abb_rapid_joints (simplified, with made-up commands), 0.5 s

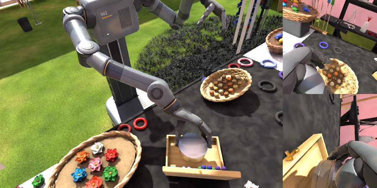R joints 74 27 -82 47 54 -27 -9, 843 -112 77, 52 -35 -78, 58 82 1, 82, tips 17 -3 124, 28 94 126, 6 98 125, -17 101 121. L joints 7 44 19 135 55 -88 82, 528 300 276, 32 -69 -66, -81 -55 19, 96, tips 17 13 122, 29 -106 124, 6 -107 125, -18 -107 121. Torso joints 561. Camera 1076 -382 662, -66 31 -68, 53 84 -14
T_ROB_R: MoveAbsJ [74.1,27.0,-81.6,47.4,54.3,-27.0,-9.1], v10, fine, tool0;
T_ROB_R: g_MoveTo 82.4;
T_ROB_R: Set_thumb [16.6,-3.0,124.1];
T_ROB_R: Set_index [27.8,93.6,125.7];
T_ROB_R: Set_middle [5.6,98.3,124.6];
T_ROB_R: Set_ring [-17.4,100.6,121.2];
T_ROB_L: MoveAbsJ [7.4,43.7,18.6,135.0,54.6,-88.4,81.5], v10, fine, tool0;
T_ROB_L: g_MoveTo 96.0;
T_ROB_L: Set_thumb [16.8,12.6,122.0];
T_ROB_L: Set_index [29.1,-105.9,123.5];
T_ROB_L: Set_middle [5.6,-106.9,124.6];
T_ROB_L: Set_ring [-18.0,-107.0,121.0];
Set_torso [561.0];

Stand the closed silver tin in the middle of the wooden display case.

T_ROB_R: MoveAbsJ [71.5,23.2,-82.1,42.1,52.3,-23.6,-8.6], v80, fine, tool0;
T_ROB_R: g_MoveTo 67.7;
T_ROB_R: Set_thumb [16.6,6.0,125.1];
T_ROB_R: Set_index [27.8,92.5,125.8];
T_ROB_R: Set_middle [5.6,93.5,124.8];
T_ROB_R: Set_ring [-17.4,96.6,121.8];
